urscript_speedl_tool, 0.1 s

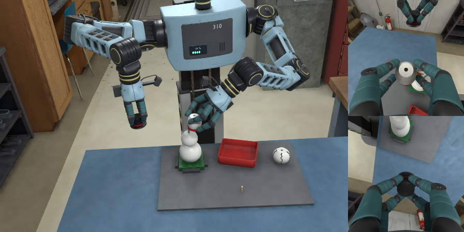R -166 605 918, 0 100 0, 28 0 -96, 9, tips 19 -13 130, 19 12 129, -19 7 129, -19 -7 129. L 10 632 926, -77 62 -15, -19 1 98, 27, tips 19 23 130, 19 -20 130, -19 -28 131, -19 27 131. Camera 863, -5 55 83, 100 8 0

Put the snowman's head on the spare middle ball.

speedl(in_tool([0.000, 0.000, 0.000, 0.00, 0.00, 0.00]), a=5) # right
rq_move(255) # right
set_thumb([0.000, 0.000, 0.000]) # right
set_index([0.000, 0.000, 0.000]) # right
set_middle([0.000, 0.000, 0.000]) # right
set_ring([0.000, 0.000, 0.000]) # right
speedl(in_tool([0.023, 0.139, 0.019, -0.15, 0.03, 0.10]), a=5) # left
rq_move(195) # left
set_thumb([0.000, 0.000, 0.000]) # left
set_index([0.000, 0.000, 0.000]) # left
set_middle([0.000, 0.000, 0.000]) # left
set_ring([0.000, 0.000, 0.000]) # left
